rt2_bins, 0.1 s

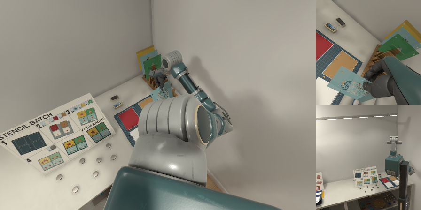R 164 -566 212, -19 15 -97, 74 -63 -25, 0, tips 14 42 124, 23 52 125, 6 54 125, -10 42 56, -22 41 51. Base. Head -77 57. Camera 65 -74 786, 13 -53 -84, -97 -23 0

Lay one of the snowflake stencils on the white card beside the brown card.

0 124 146 117 139 142 128 255 128 128 128 128 128 128 128 128 128 128 128 128 128 128 128 128 128 128 128 128
